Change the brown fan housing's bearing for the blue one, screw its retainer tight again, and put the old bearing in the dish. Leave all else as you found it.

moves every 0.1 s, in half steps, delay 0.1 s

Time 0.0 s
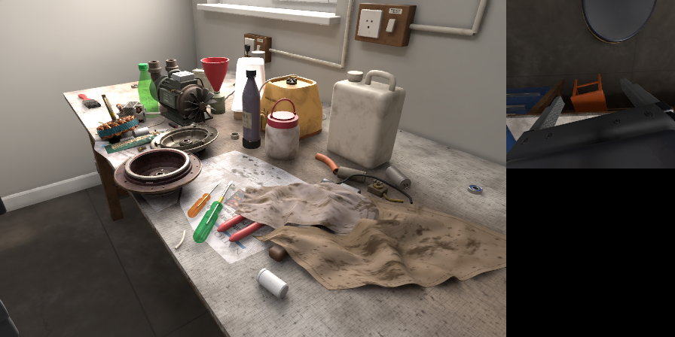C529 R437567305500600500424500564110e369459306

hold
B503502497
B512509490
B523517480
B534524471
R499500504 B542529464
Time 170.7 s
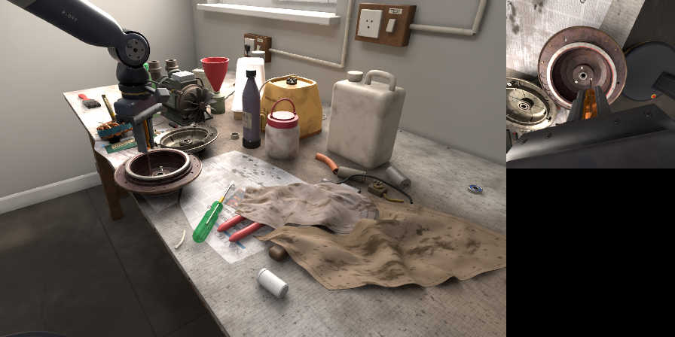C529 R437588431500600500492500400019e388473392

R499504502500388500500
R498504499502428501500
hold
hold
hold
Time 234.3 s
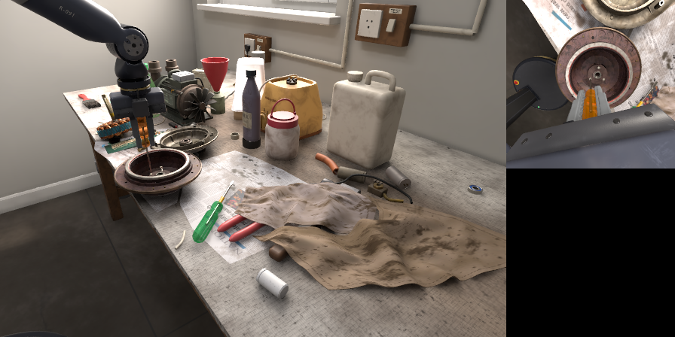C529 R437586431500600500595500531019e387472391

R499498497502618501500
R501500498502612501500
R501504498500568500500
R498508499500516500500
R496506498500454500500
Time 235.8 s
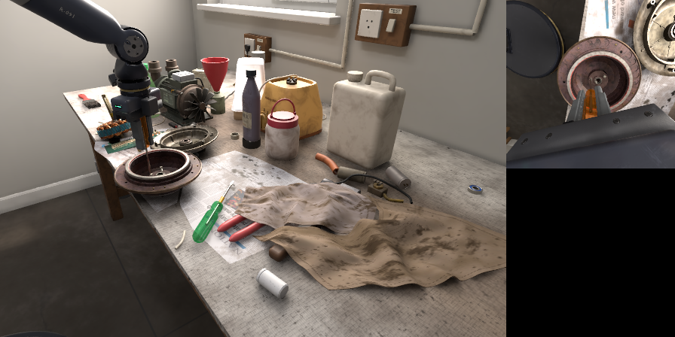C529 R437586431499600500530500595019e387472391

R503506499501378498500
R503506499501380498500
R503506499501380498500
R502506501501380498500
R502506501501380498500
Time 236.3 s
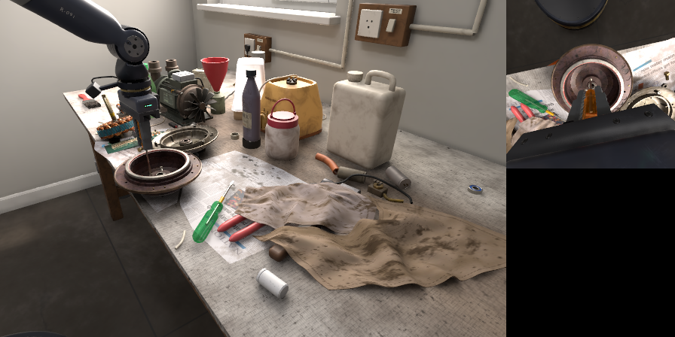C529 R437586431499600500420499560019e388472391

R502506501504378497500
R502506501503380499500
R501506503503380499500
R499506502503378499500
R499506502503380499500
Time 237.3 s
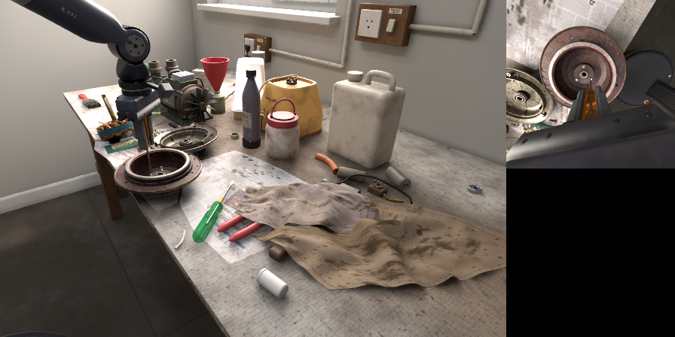C529 R437586431500600500492500400019e388472391

R498506499502428501500
hold
hold
R498506499500498500500
hold
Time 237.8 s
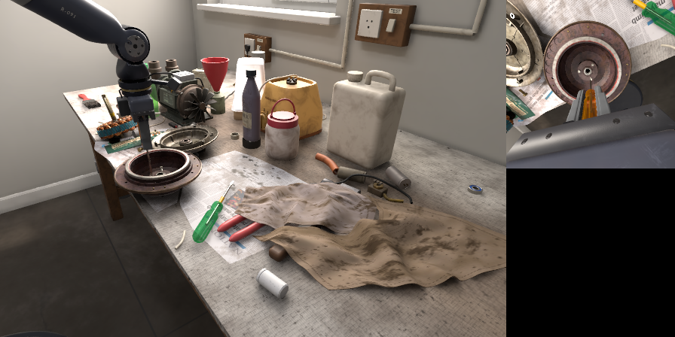C529 R437586431500600500544500410019e388472391

R498504499
R498500499
R498494499500508500500
R498494499500548500500
R499496497500594500500
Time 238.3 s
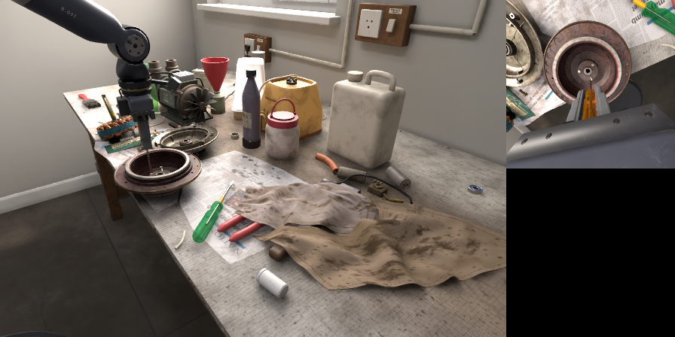C529 R437586431500600500537500407019e387472391

R499498497500614500500
R499498497500618500500
R499498497500618500500
R499498497500618500500
R499498497500618500500
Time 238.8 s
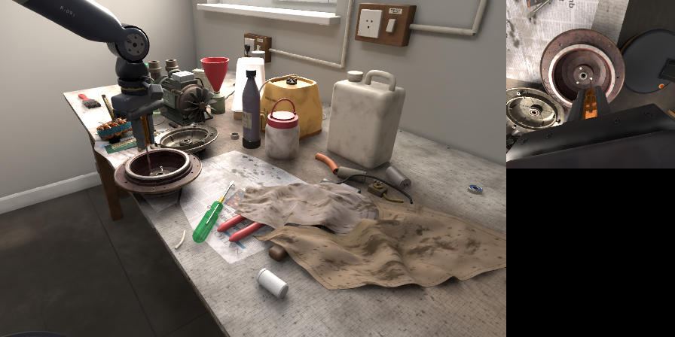C529 R437586431500600500436500423019e387472391

R499498497500616500500
R499498497500616500500
R496498498500618500500
R496498498502618501500
R498498499502618501500
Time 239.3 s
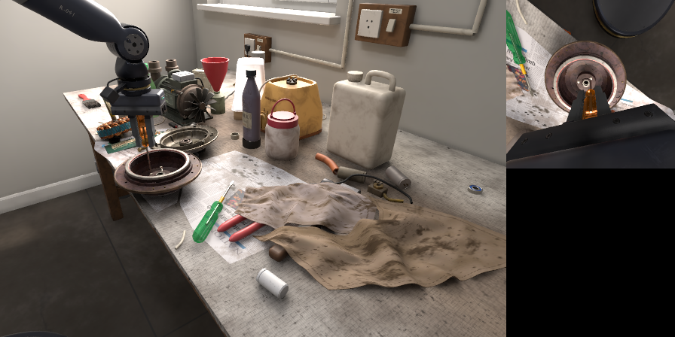C529 R437586431500600500403500524019e387471391

R499498497500618500500
R498500499500620500500
R498500499500618500500
R498498499500618500500
R498498499500620500500
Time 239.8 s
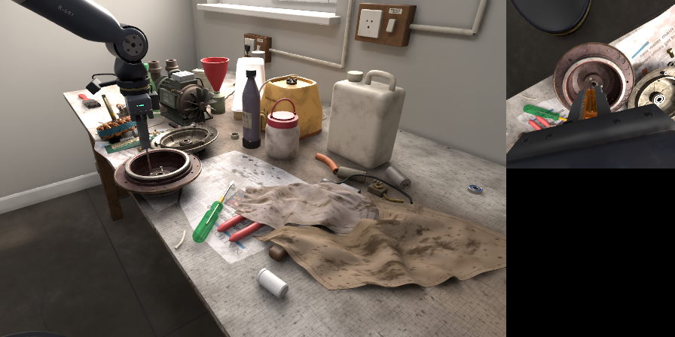C529 R437586431500600500468500595019e387471391

R500498500502618501500
R500498500502616501500
R501498498500618500500
R499500497500618500500
R500500500500620500500
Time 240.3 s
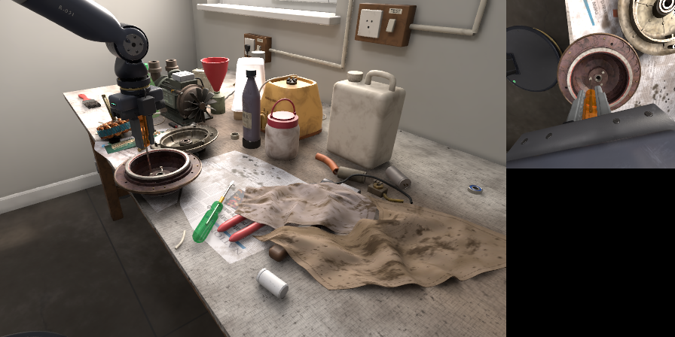C529 R437586431500600500572500570019e387472391

R500498500500618500500
R501498498500618500500
R499498497500618500500
R499500497500610500500
R499504497500568500500
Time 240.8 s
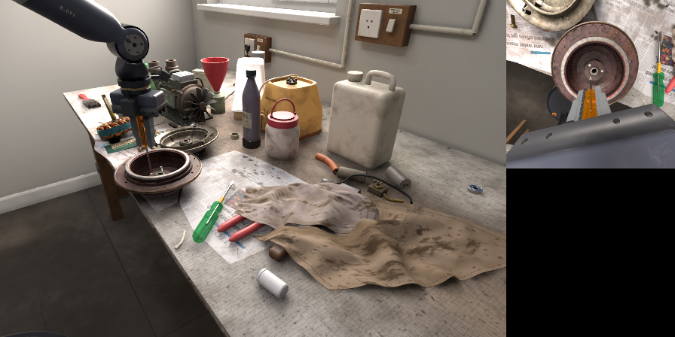C529 R437586431500600500594500465019e387472391

R499508497500516500500
R498506499500454500500
R498506499500406500500
R498506499500384500500
R498506499502378501500
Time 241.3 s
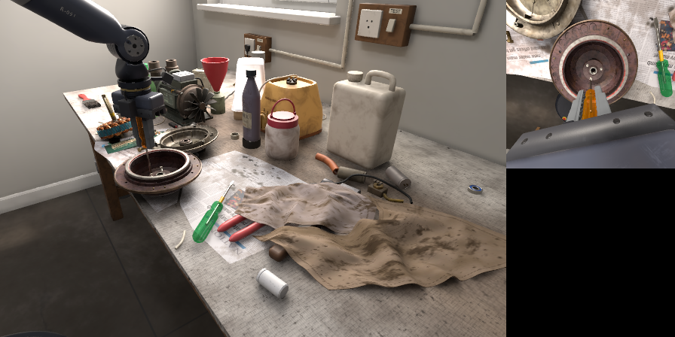C529 R437586431500600500598500481019e387472391

R499506497502380501500
R499506497503380499500
R498506499501380498500
R498506499501380498500
R500506500500378500500
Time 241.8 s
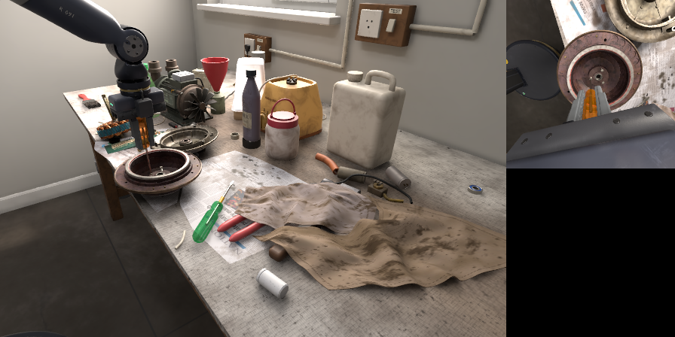C529 R437586431500600500560500580019e387472391

R501506498500380500500
R501506498500380500500
R501506498503380499500
R501506498503380499500
R501506498501378498500
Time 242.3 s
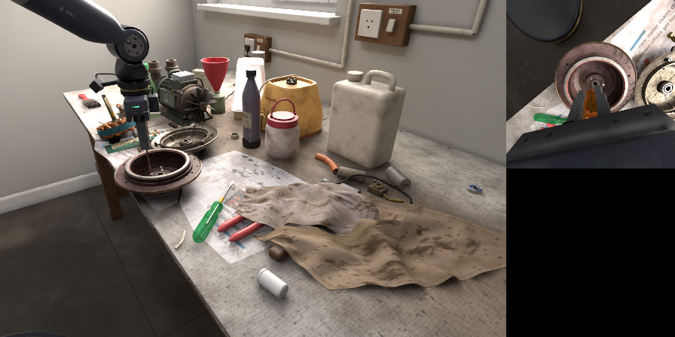C529 R437586431500600500454500589019e387472391

R500506500501378498500
R500506500501378498500
R500506500500378500500
R500506500500380500500
R500506500501380498500
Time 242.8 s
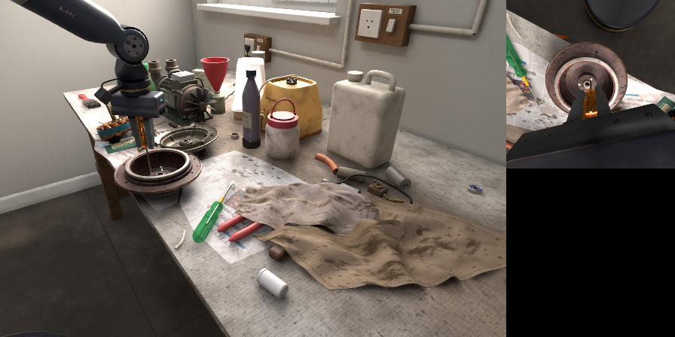C529 R437586431500600500400500496019e388472391

R500506500501380498500
R500506500500378500500
R500506500500380500500
R500506500503380499500
R498506499503380499500
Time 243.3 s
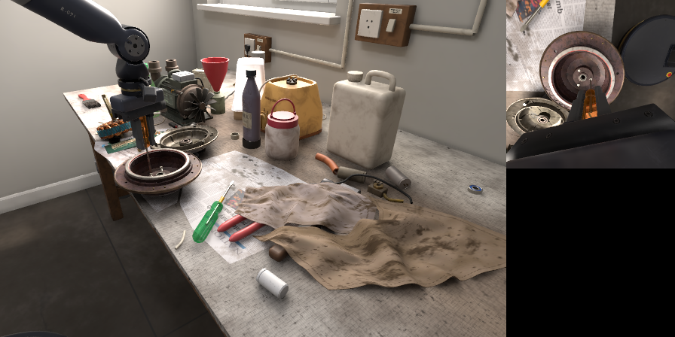C529 R437586431500600500459500409019e388472391

R498506499500378500500
R497506501500388500500
R498506499500430500500
R498506499500474500500
hold
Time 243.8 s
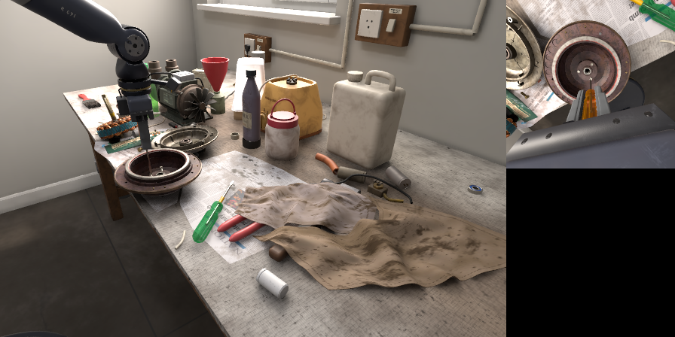C529 R437586431500600500543500410019e387472391

hold
hold
R498500499
R499494497502506501500
R499494497503548499500
